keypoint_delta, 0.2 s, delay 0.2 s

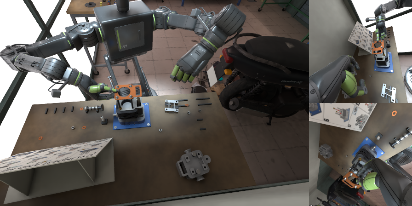R -149 482 373, 100 5 8, -4 99 -10, 0, tips 16 42 123, 23 53 125, 7 52 125, -10 43 56, -22 42 51. L 111 392 379, -10 99 8, 76 2 65, 18, tips 17 -24 106, 17 -71 108, 6 -43 74, -10 -40 66, -22 -39 59. Base. Camera 1498, 3 83 55, 100 -3 0

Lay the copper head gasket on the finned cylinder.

R500504501t505541473i495477488m498478485r500500500l500500500 L500500500504500503497500497t500500500i500500500m500500500r500500500l500500499 B500500500
